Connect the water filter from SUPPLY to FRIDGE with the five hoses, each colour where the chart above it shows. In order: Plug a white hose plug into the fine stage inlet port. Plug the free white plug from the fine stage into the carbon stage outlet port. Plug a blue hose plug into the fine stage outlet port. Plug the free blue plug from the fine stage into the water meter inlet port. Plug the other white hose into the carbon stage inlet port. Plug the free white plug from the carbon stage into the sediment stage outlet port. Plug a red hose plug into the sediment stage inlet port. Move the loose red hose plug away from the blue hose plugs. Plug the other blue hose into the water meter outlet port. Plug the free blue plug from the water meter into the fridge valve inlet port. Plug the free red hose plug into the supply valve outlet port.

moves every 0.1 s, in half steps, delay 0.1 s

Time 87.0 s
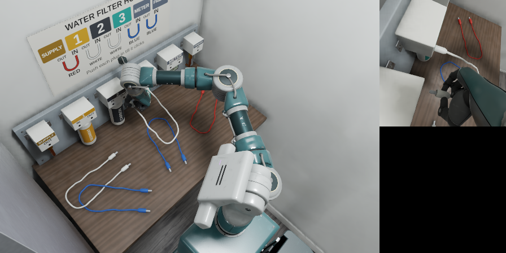C556 R462739432452587488575548545001t513535605i519558609m506545562r490543556l478542551e547676413

hold
hold
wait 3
Rt503506498i502489493
hold
hold
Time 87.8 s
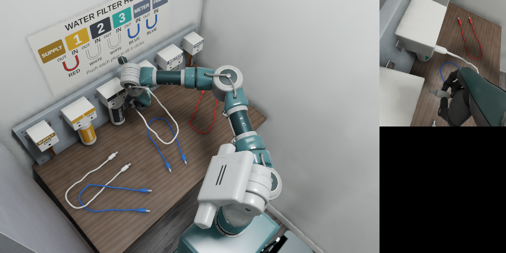C556 R462739432452587488575548545002t513535605i519558609m506545562r490543556l478542551e547676413

Ri500491494
hold
hold
hold
hold
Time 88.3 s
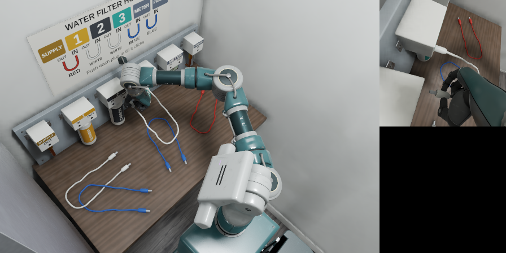C556 R462739432452587488575548545002t513535606i520558608m506545562r490543556l478542551e547676413

hold
hold
hold
hold
hold
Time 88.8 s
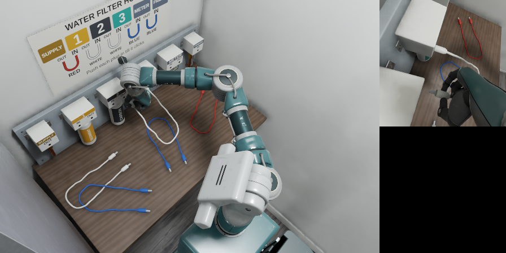C556 R462739432452587488575548545002t513534606i520557608m506545562r490543556l478542551e547676413

hold
hold
hold
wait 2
Rt503508496i500491496
hold
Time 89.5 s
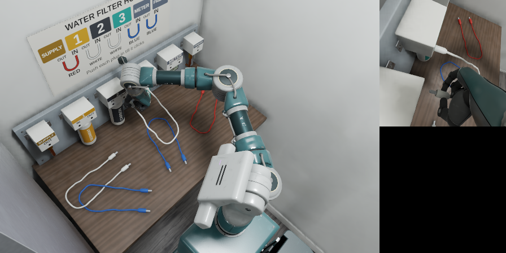C556 R462739432452587488575548545002t513534606i520557607m506545562r490543556l478542551e547676413

hold
hold
Ri502490494
hold
hold
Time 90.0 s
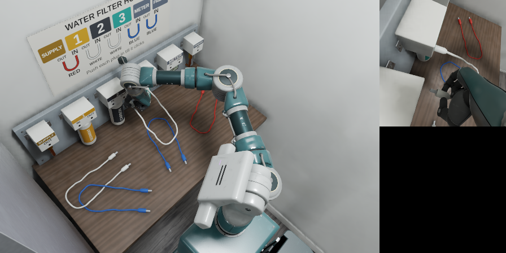C556 R462739432452587488575548545002t514534606i518558608m506545562r490543556l478542551e547676413

hold
hold
hold
hold
hold
hold
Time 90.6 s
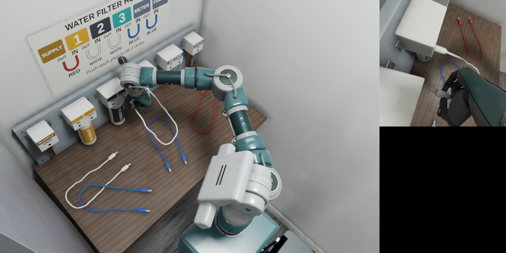C556 R462739432452587488575548545002t514534606i518558608m506545562r490543556l478542551e547676413

hold
hold
hold
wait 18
Rt501507496
hold
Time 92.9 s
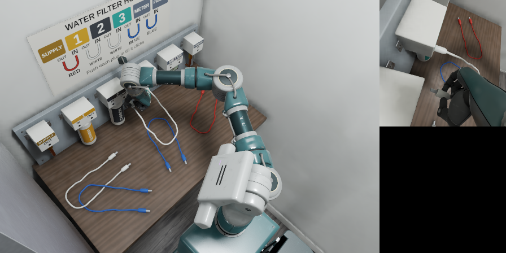C556 R462739432452587488575548545002t514534606i518558608m506545562r490543556l478542551e547676413

hold
hold
hold
hold
hold
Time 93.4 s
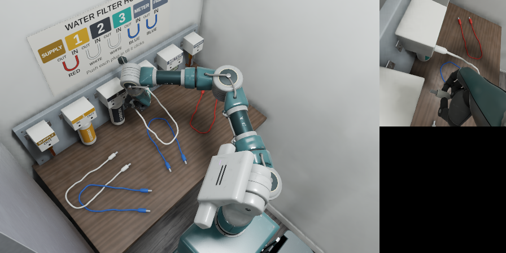C556 R462739432452587488575548545002t512535605i518558608m506545562r490543556l478542551e547676413

hold
hold
hold
hold
hold
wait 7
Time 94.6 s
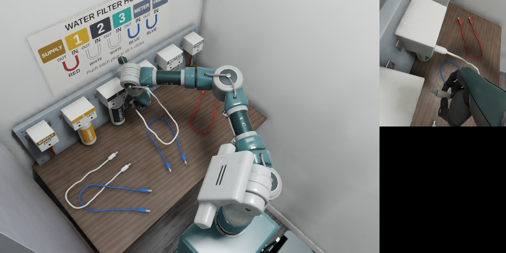C556 R462739432452587488575548545002t512535605i518558608m506545562r490543556l478542551e547676413

hold
hold
hold
hold
Rt503506498
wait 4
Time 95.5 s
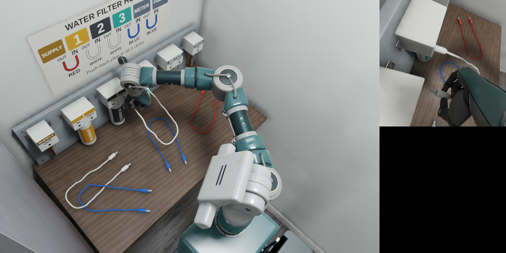C556 R462739432452587488575548545002t513534606i518558608m506545562r490543556l478542551e547676413

hold
hold
hold
hold
hold
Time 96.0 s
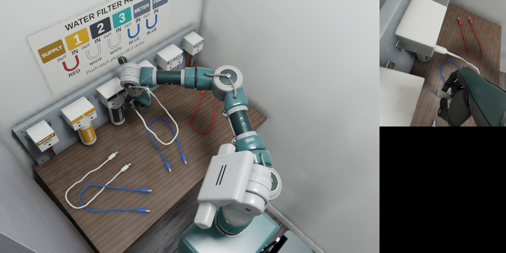C556 R462739432452587488575548545002t513534606i518558608m506545562r490543556l478542551e547676413

hold
hold
hold
hold
hold
hold
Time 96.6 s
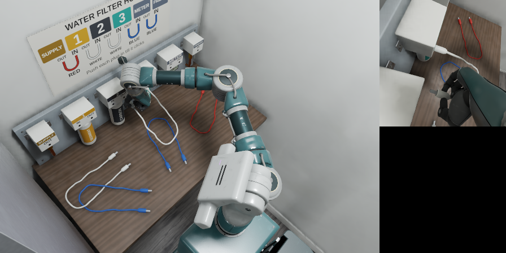C556 R462739432452587488575548545002t513534606i518558608m506545562r490543556l478542551e547676413

Rt503508496
hold
hold
hold
hold
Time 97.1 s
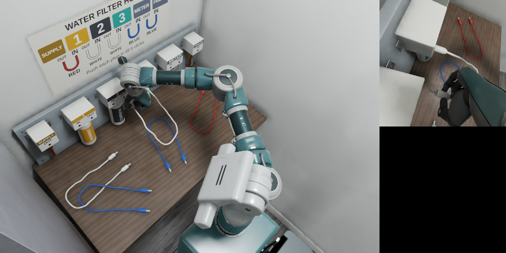C556 R462739432452587488575548545002t513534606i518558608m506545562r490543556l478542551e547676413

hold
hold
R500502497502494499500
R500504500503488500500
R500506500503486500500
